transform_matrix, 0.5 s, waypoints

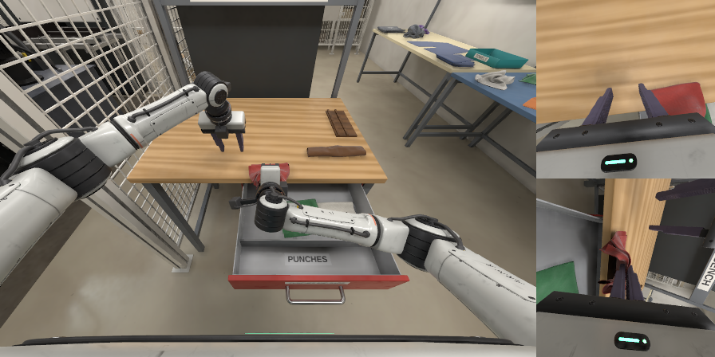R 563 -5 933, 88 0 -47, 47 0 88, 4. L 670 133 951, 34 0 -94, 0 -100 0, 60. Base. Head 0 49. Camera 148 0 1372, 66 0 -75, 0 -100 0
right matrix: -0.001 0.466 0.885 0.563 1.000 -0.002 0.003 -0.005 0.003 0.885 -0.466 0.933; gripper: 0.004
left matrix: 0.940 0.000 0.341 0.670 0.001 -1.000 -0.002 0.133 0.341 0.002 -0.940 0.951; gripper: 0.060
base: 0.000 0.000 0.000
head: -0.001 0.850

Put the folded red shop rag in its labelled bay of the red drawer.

right matrix: -0.001 0.504 0.863 0.561 1.000 -0.002 0.003 -0.005 0.003 0.863 -0.504 0.941; gripper: 0.000
left matrix: 0.939 0.000 0.345 0.669 -0.001 -1.000 0.003 0.132 0.345 -0.003 -0.939 0.951
base: 0.001 0.000 0.000
head: -0.001 0.849
